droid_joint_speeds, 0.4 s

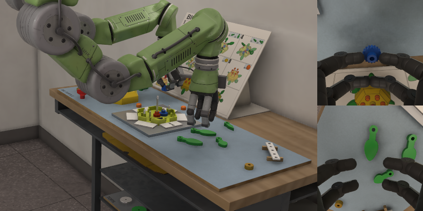R joints 1 -9 43 81 116 153 77, 471 -203 69, 0 0 -100, 80 61 0, 35, tips 18 -26 130, 18 26 131, -18 25 131, -18 -26 131. L joints -3 27 15 61 143 115 48, 644 168 44, 15 -2 -99, 12 99 0, 19, tips 18 19 131, 18 -16 130, -18 -7 126, -18 7 126. Torso joints 725. Base. Camera -344 -1142 522, 55 77 -31, 82 -57 5

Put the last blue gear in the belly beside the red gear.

[0.00, 0.01, -0.01, -0.01, 0.00, 0.00, 0.00, 0.72, 0.000, 0.000, 0.000, 0.000, 0.000, 0.000, 0.000, 0.000, 0.000, 0.000, 0.000, 0.000, -0.31, -0.56, 0.55, 0.55, -0.62, 0.87, -0.16, 0.97, 0.000, 0.005, 0.006, 0.000, -0.014, 0.008, 0.000, -0.014, 0.009, 0.000, 0.014, 0.009, 0.000, 0.000, 0.000, 0.000]
